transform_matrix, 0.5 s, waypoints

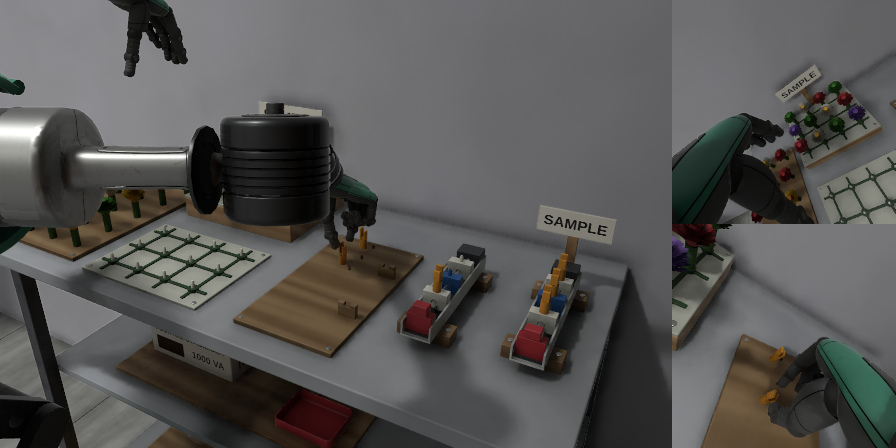R 557 -360 59, 0 1 -100, 96 -29 0, 11, tips 15 28 124, 15 64 126, 7 44 74, -10 40 66, -22 39 60. L 494 -55 336, 0 0 -100, -100 0 0, 96, tips 15 12 123, 21 -106 124, 4 -106 125, -13 -107 122, -28 -104 102. Base. Camera -249 -764 514, 80 41 -43, 46 -89 -1
right matrix: 0.294 0.956 0.001 0.557 0.956 -0.294 0.006 -0.360 0.006 -0.001 -1.000 0.059; gripper: 0.011; thumb: 0.015 0.028 0.124; index: 0.015 0.064 0.126; middle: 0.007 0.044 0.074; ring: -0.010 0.040 0.066; little: -0.022 0.039 0.060
left matrix: 0.001 -1.000 -0.001 0.494 -1.000 -0.001 0.000 -0.055 0.000 0.001 -1.000 0.336; gripper: 0.096; thumb: 0.015 0.012 0.123; index: 0.021 -0.106 0.124; middle: 0.004 -0.106 0.125; ring: -0.013 -0.107 0.122; little: -0.028 -0.104 0.102
base: 0.000 0.000 0.000

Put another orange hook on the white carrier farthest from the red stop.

right matrix: 0.295 0.956 0.001 0.557 0.956 -0.295 0.006 -0.360 0.006 -0.001 -1.000 0.040; gripper: 0.000; thumb: 0.015 0.035 0.124; index: 0.017 0.052 0.126; little: -0.021 0.039 0.059
left matrix: 0.001 -1.000 -0.001 0.494 -1.000 -0.001 0.000 -0.055 0.000 0.001 -1.000 0.335
